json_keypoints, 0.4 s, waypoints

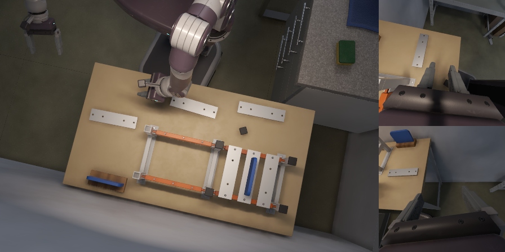R 393 -350 168, 64 30 -70, 42 -91 0, 94. L 361 56 194, 17 -62 -77, -97 -26 -1, 34. Base. Camera 560 352 1522, -11 -6 -99, -46 89 0
{"right": {"points": [315.4, -385.8, 252.9, 368.4, -298.1, 168.3, 416.8, -401.3, 168.4]}, "left": {"points": [340.5, 130.7, 285.6, 334.6, 49.4, 193.5, 386.9, 63.4, 193.7]}, "base": [0.0, 0.0, 0.000]}

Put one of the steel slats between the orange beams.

{"right": {"points": [315.1, -388.2, 252.1, 368.1, -300.4, 167.7, 416.4, -403.7, 167.6]}, "left": {"points": [340.1, 128.3, 286.2, 334.2, 47.2, 193.8, 386.5, 61.1, 194.2]}, "base": [-10.6, -68.2, 0.131]}
